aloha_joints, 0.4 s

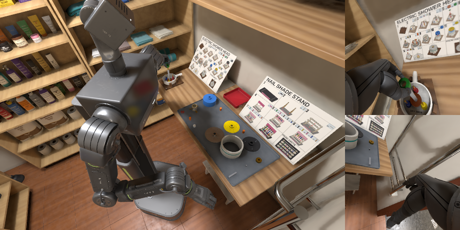R joints -17 18 -9 131 3 -75 19, 380 -199 139, 0 0 -100, 100 0 0, 81, tips 13 -10 103, 18 89 104, 3 90 105, -11 90 102, -24 88 86. L joints -49 17 89 80 75 -61 -12, -45 691 175, 30 -10 -95, -31 -95 0, 15, tips 13 -21 104, 13 -59 105, 5 -38 53, -8 -36 47, -19 -35 43. Torso joints 929. Base. Camera 399 -407 925, -26 60 -75, 96 27 -11
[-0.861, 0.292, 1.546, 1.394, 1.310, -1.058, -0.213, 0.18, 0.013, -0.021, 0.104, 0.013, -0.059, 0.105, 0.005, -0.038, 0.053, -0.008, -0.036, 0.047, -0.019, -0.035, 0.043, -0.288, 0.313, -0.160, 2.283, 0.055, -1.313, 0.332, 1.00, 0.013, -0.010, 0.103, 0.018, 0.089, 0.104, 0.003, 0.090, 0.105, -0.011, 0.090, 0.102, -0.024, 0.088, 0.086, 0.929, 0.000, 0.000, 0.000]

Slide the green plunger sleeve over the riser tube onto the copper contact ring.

[-0.863, 0.358, 1.561, 1.258, 1.446, -1.145, -0.451, 0.01, 0.013, -0.030, 0.102, 0.014, -0.050, 0.103, 0.005, -0.038, 0.053, -0.008, -0.036, 0.047, -0.018, -0.035, 0.043, -0.288, 0.313, -0.160, 2.283, 0.055, -1.313, 0.332, 1.00, 0.013, -0.010, 0.103, 0.018, 0.089, 0.104, 0.003, 0.090, 0.105, -0.011, 0.090, 0.102, -0.024, 0.088, 0.086, 0.929, 0.000, 0.000, 0.000]
